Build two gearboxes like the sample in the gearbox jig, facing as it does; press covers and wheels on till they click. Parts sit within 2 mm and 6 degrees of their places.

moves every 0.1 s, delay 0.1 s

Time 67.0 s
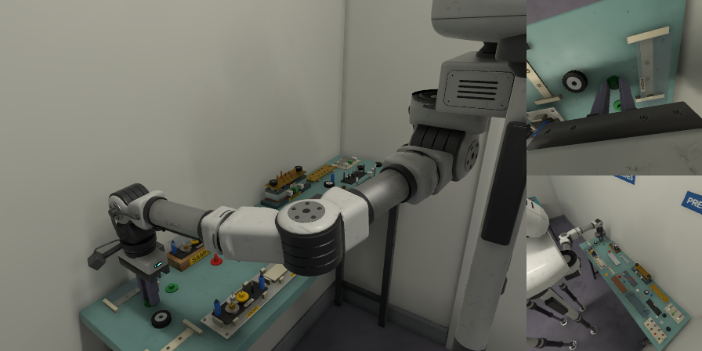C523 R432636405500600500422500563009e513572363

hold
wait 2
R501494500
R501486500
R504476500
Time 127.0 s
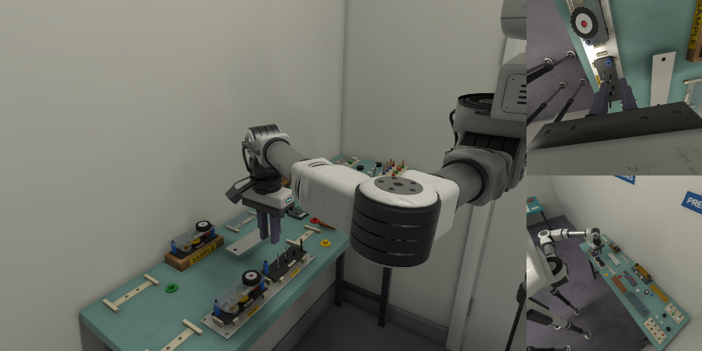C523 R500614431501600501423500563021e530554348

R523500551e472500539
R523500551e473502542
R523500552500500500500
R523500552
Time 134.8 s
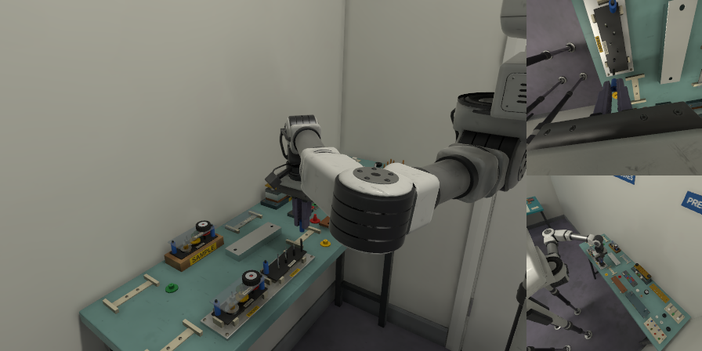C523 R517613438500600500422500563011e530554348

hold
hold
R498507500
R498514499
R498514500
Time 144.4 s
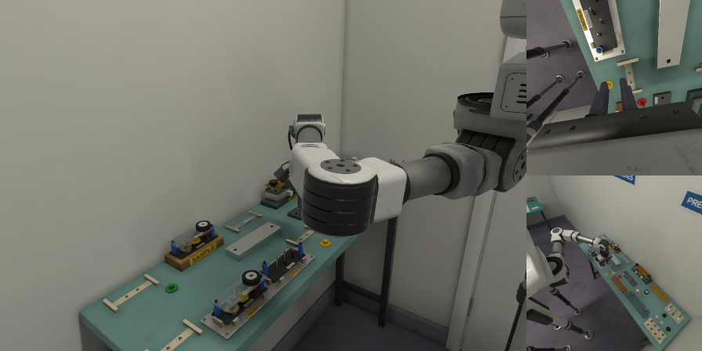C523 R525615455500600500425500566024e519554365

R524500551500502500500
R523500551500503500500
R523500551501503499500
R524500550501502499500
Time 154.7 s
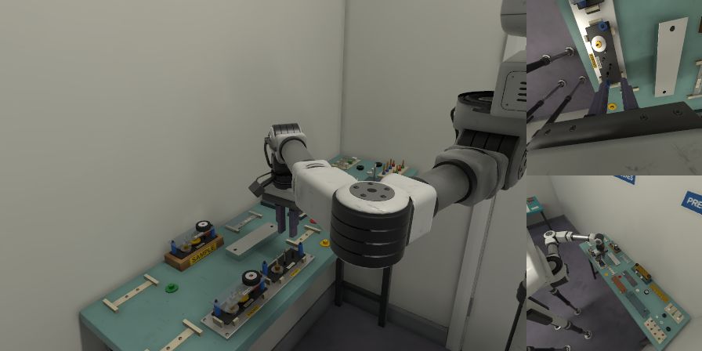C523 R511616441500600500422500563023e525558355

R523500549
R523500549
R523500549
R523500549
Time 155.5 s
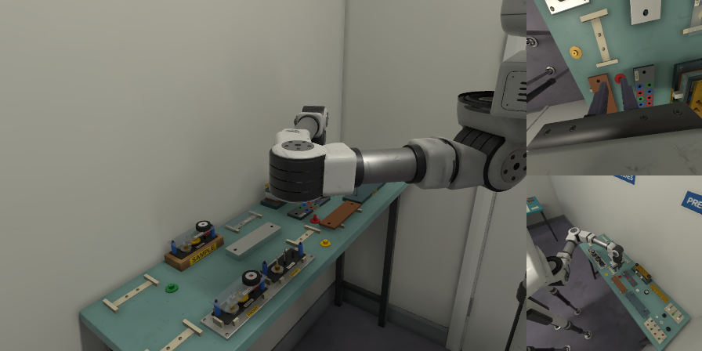C523 R531617482500600500422500563023e509557398

R523500549
R524500549
R524502548
R523505548
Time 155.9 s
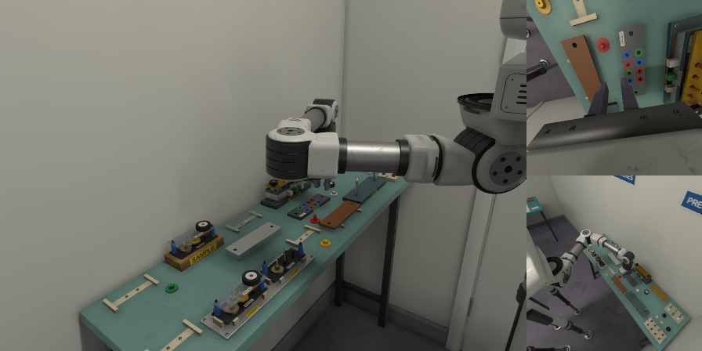C523 R541617503500600499422500563023e510557421

R522510548
R522515546
R518522537
R513526527
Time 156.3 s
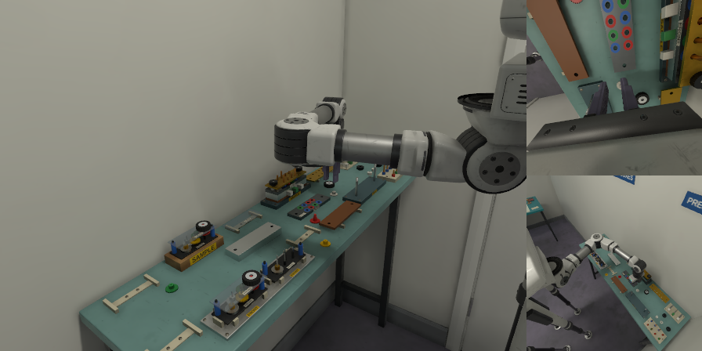C523 R550622522500600499422500563023e516560441

R507524515
R503518507
R500510501
hold
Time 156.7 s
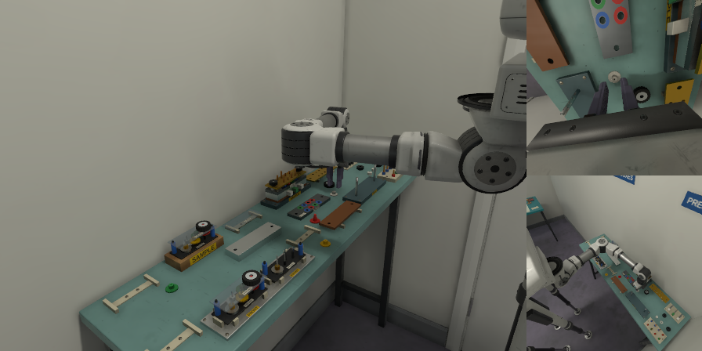C523 R553631528500600500422500563023e518564445

R500500500
hold
hold
R500504500
R500509500
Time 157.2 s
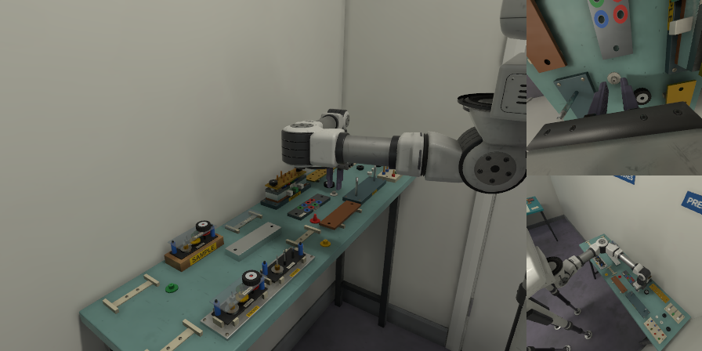C523 R553631528500600500422500563023e518564445

R500512500
R500511500
R500507500
hold
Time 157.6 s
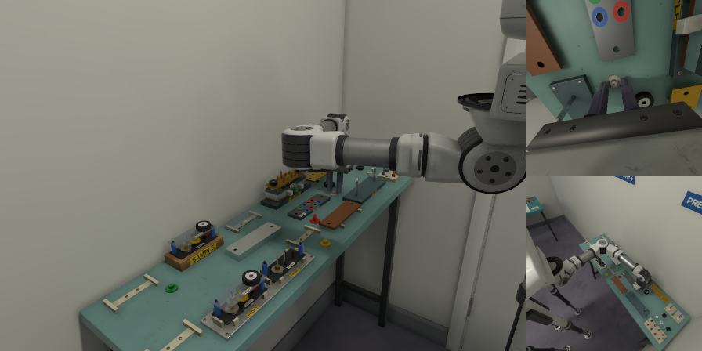C523 R553635528500600500422500563023e518566445

hold
R500499500500500500477
hold
R500500500
hold
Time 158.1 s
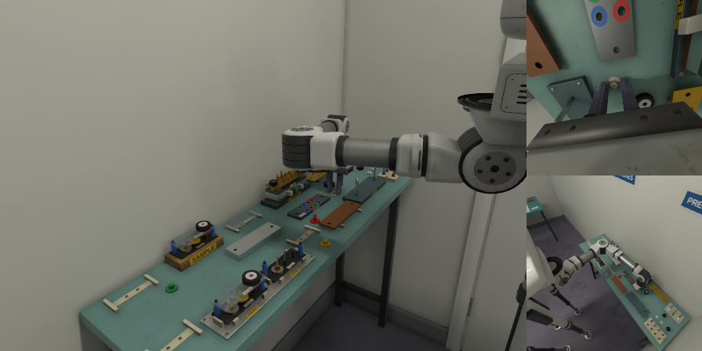C523 R553636528500600500422500563011e518566445

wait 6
R500501500
hold
hold
R500494500
R499486499e498497496
R497474494
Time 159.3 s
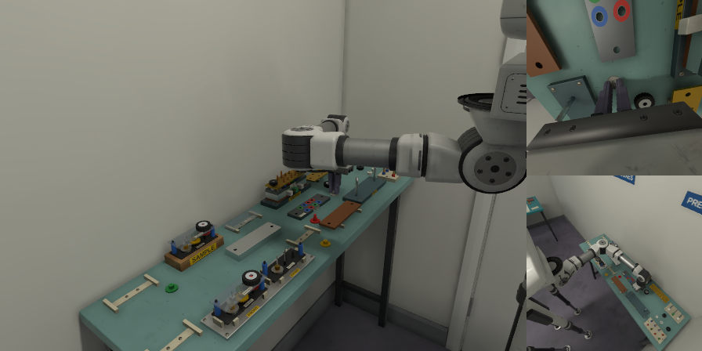C523 R553634528500600500422500563009e518565445

R494467487
R488465476
R483468466
R479475458
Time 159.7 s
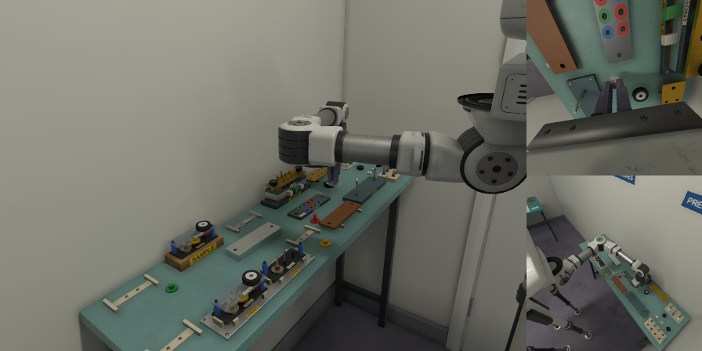C523 R549621521500600500422500563009e513558435

R478481455
R477487453
R476490452
R476493452
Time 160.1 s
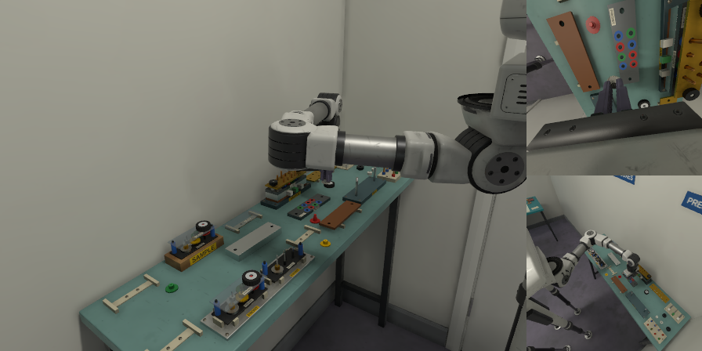C523 R540613502500600500422500563009e509555413

R476496452e500501447
R476498451e503505446
R475499451e506505444
R475499451e510502445
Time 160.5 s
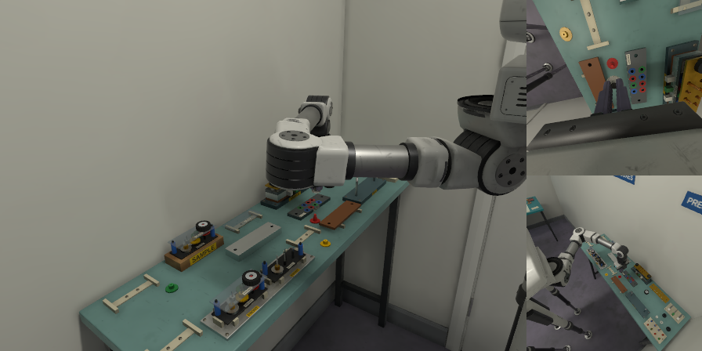C523 R530611482500600500422500563009e510556390

R476501451
R476501451
R475500452
R475500451
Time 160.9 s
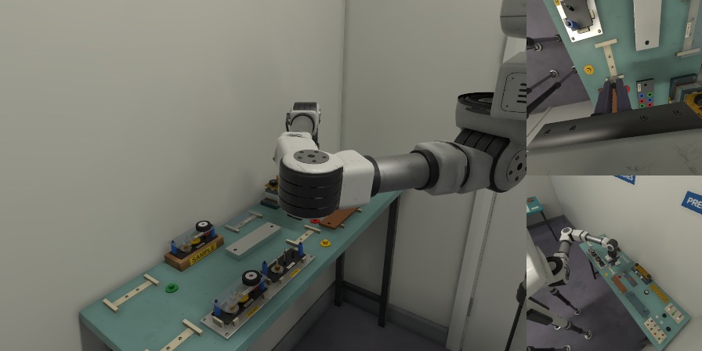C523 R519612461500600500422500563009e517557368

R476500451
R476500452
R477500453
R478501456
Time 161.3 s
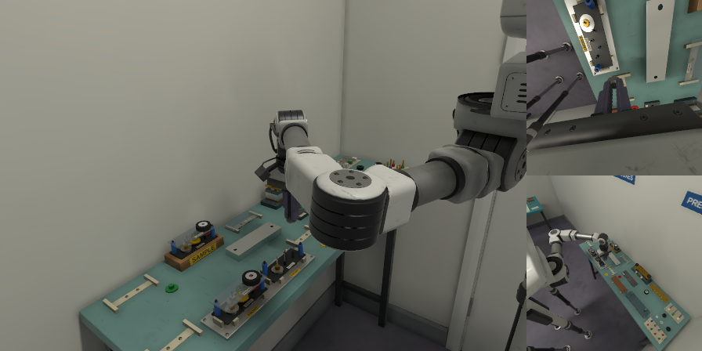C523 R509612441500600501422500563009e528557350

R481502462
R487505473
R493508485e508506492
R497506494e503505497
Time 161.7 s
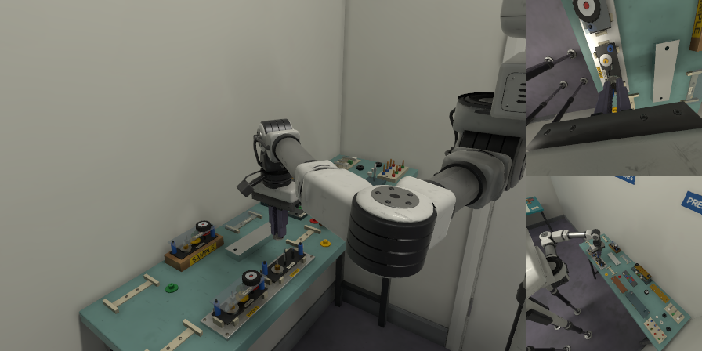C523 R502613427500600501422500563009e535559342

Re499503499
hold
hold
R500509500
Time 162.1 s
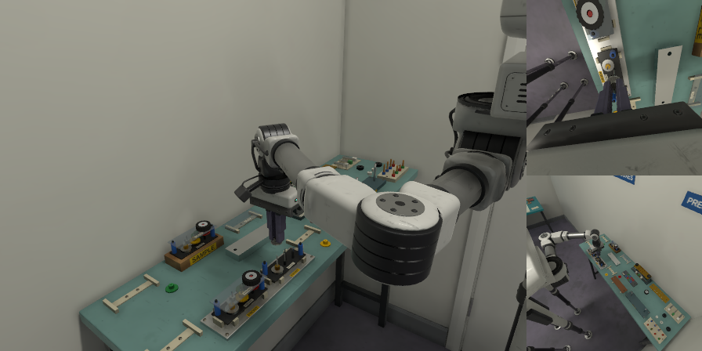C523 R502614426500600500422500563009e535560342

R500516501
R500517501
R500513500
R500510499
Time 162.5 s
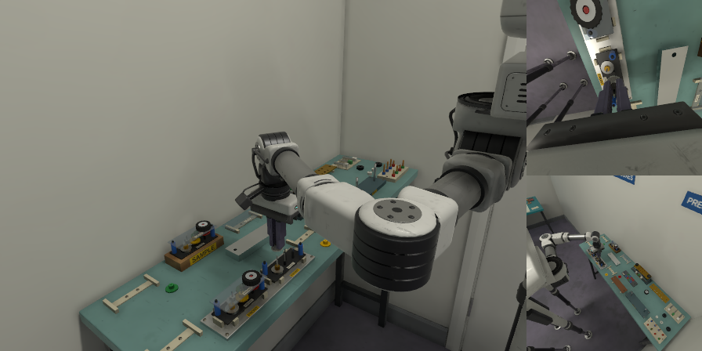C523 R502620426500600500422500563009e535563342

R500508500
R500506500
R500505500
R500504500
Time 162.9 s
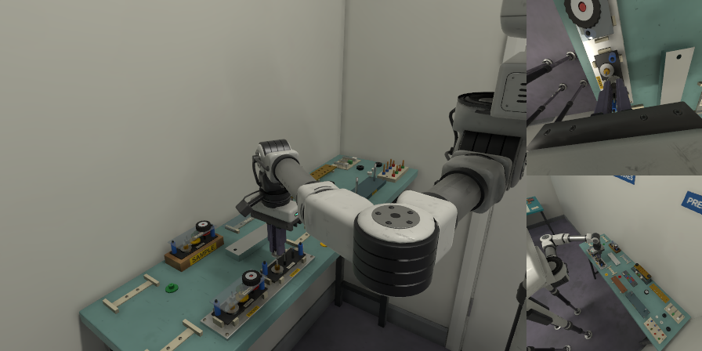C523 R502623426500600500422500563009e535564342

R500504500
hold
R500501500
hold
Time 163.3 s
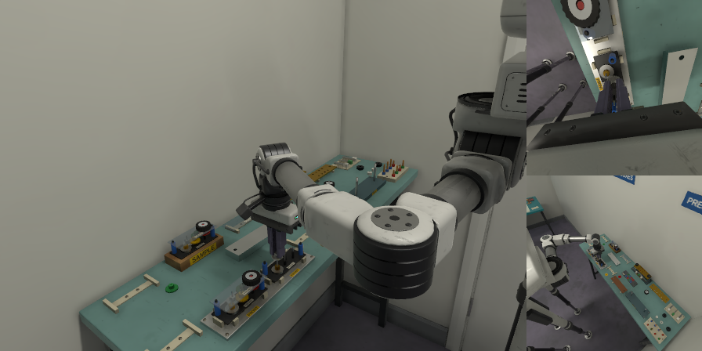C523 R502624426500600500422500563009e535564342

hold
R500504500
R500509500
R500512500
R500511500500500500510
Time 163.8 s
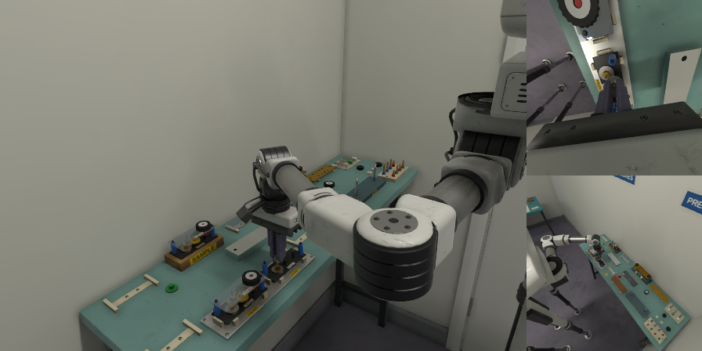C523 R502627426500600500422500563009e535566342

R500507500500500500509
hold
hold
hold
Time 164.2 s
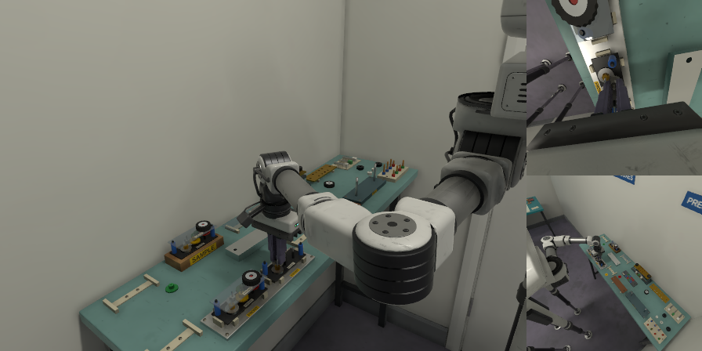C523 R502629426500600500422500563018e535567342

hold
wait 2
R500494500
R500486500
R502477502
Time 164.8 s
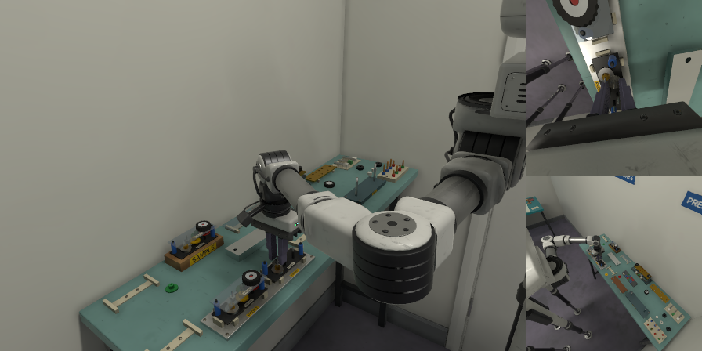C523 R502626426500600500422500563018e535565342

R506472505500500500505
R518478516e492491508
R530489527e487496513
R537497533e482499520
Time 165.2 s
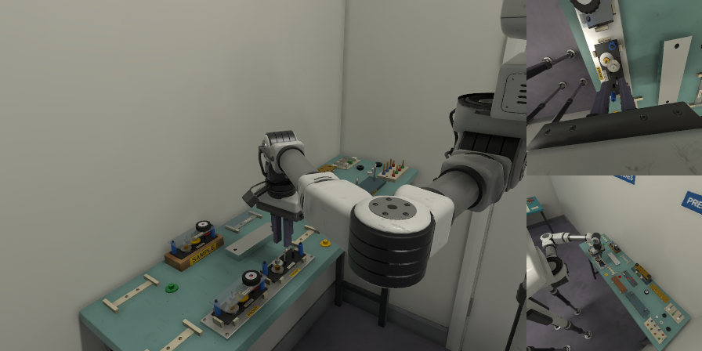C523 R509618432500600500422500563020e532561345

R538499534e481499523
R539500534e479501527
R539501534e478501530
R537505532e478502533
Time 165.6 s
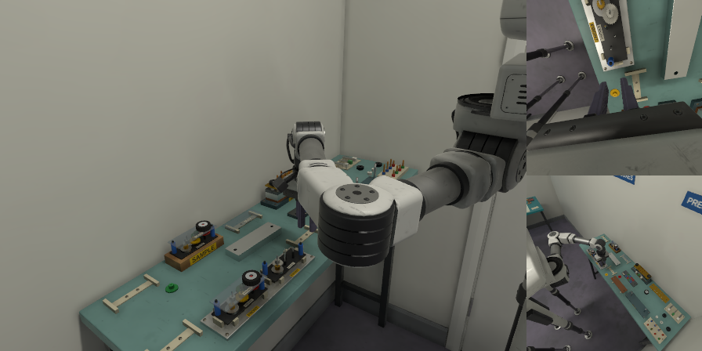C523 R525618446500600500422500563023e524561356

R533511528
R520522518
R507530507
R500528501
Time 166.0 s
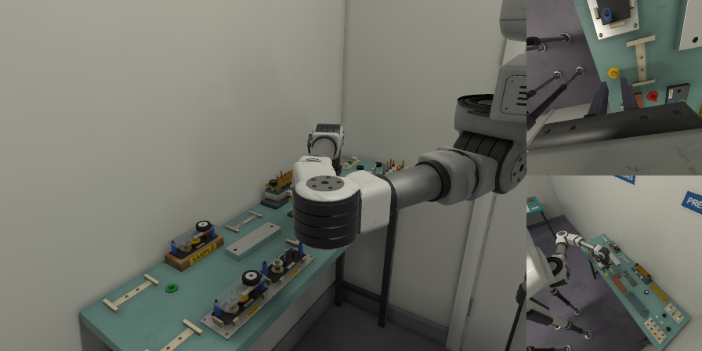C523 R534626454500600500422500563023e518565365

R500519499
R500509500
hold
hold
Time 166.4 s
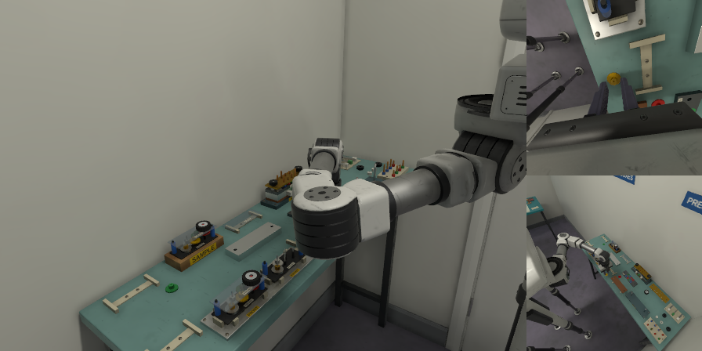C523 R534631454500600500422500563023e519567365

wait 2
R501504500
R502509500
R501511500
R500510500
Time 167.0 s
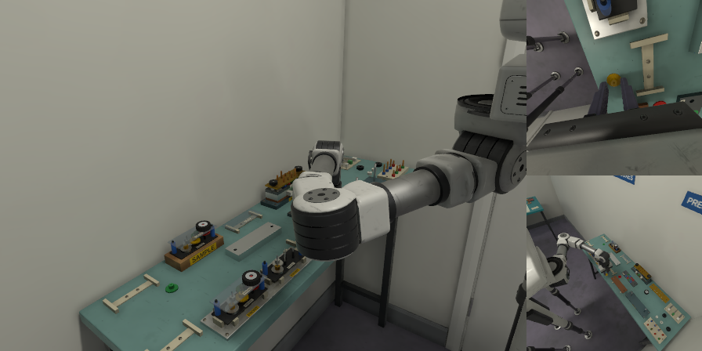C523 R535634454500600500422500563023e519568365

R500506500
hold
hold
R500500500500500500477
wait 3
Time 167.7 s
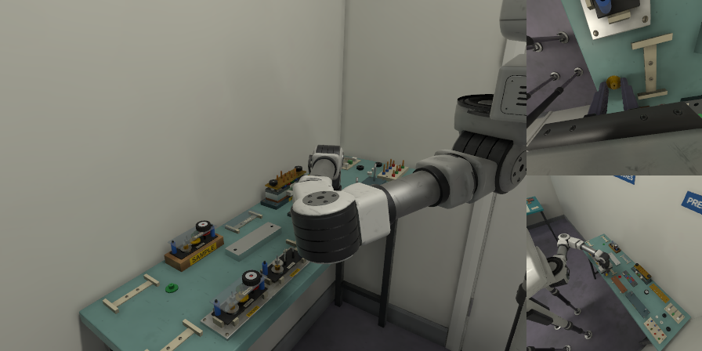C523 R535635454500600500422500563023e519569365

hold
hold
hold
hold
R500494500e501502500
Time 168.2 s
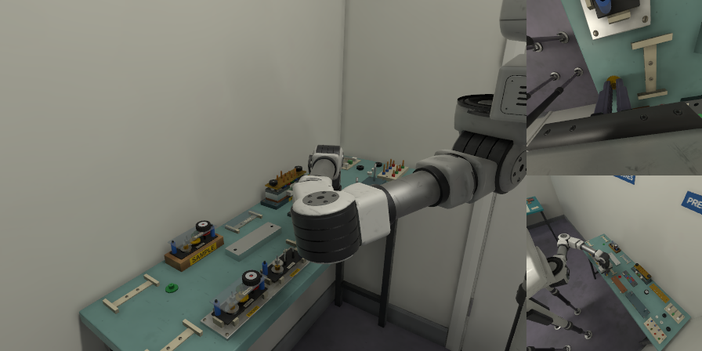C523 R535635454500600500422500563009e519569365

R500486499e501498499
R498476497e501487497
R494469494e502481494
R486463488e508481485
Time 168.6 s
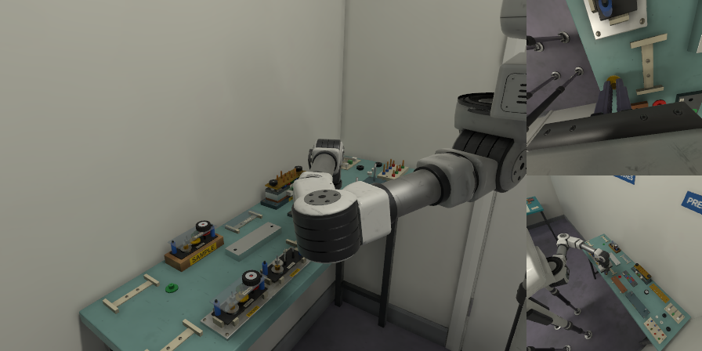C523 R534628453500600500422500563009e519565364

R479463480
R472469473
R468479469
R465485467
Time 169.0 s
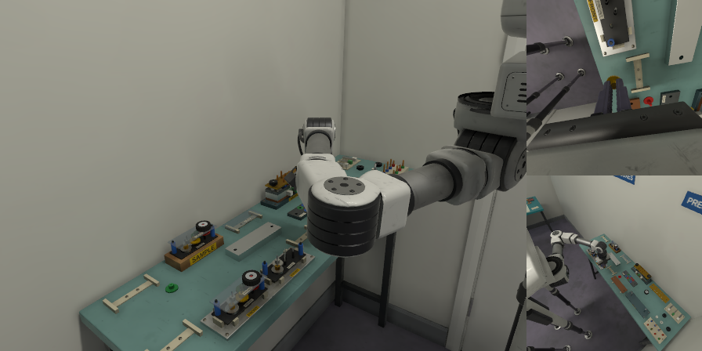C523 R525614445500600500422500563009e526559352

R465491466
R467496468
R472500473e515504483
R481505482e509507490
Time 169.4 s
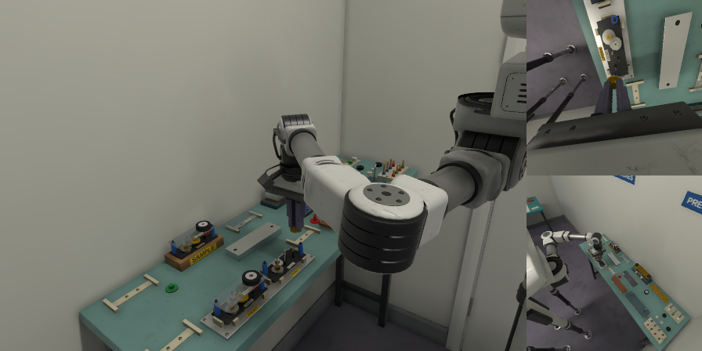C523 R510611431500600501422500563009e534559343

R489508490
R496507496
hold
R500500500
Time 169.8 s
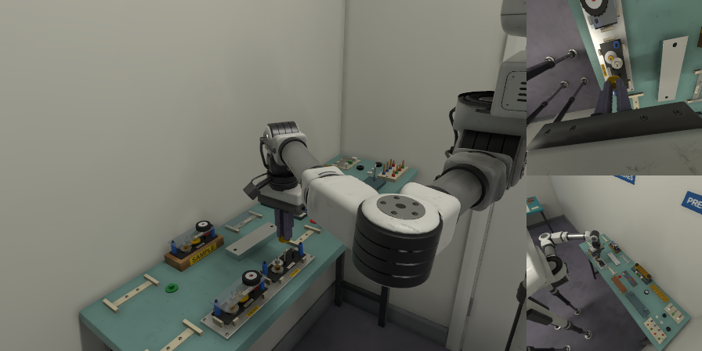C523 R506614427500600500422500563009e535560342

hold
hold
hold
R500509500
R500517501
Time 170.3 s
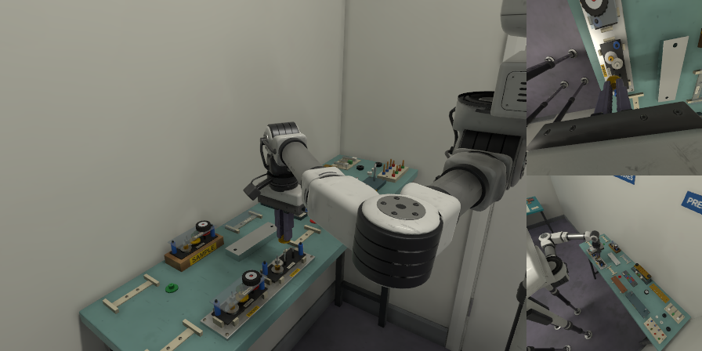C523 R506615427500600500422500563009e535561342

R500518501
R500514500
R500510500
R500508500
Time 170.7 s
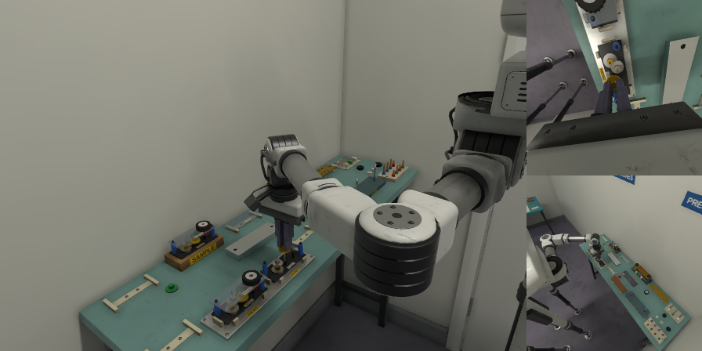C523 R506621428500600500422500563009e536564342

R500506500
R500505500
R500504500
R500504500
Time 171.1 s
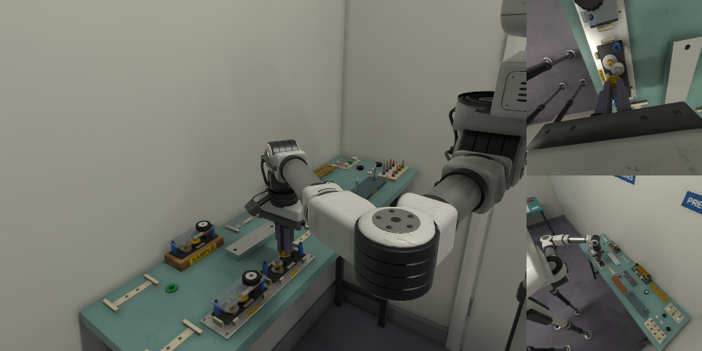C523 R506623428500600500422500563009e536565342

hold
hold
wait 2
R500504500
R500507500
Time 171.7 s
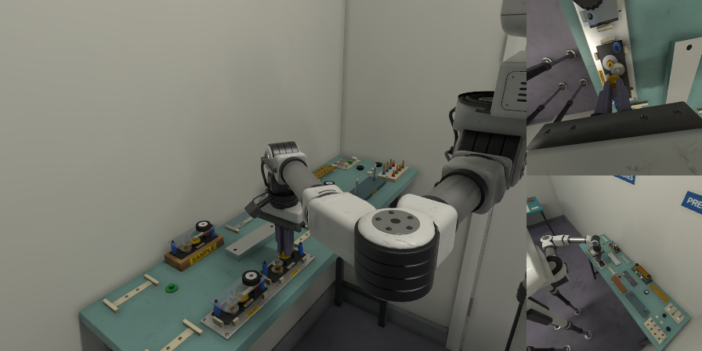C523 R506624428500600500422500563009e536565342

R500509500
R500509500500500500510
R500506500500500500509
hold
